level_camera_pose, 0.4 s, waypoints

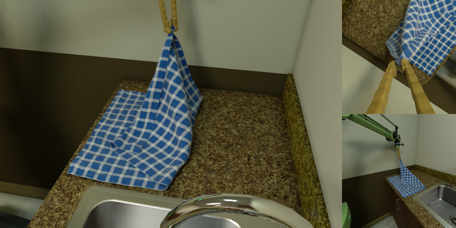R 1 361 958, 13 99 -6, -83 8 -55, 7. Camera 1555, 0 59 81, 100 0 0
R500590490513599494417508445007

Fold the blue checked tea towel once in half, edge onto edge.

R499586488513599494417508445005
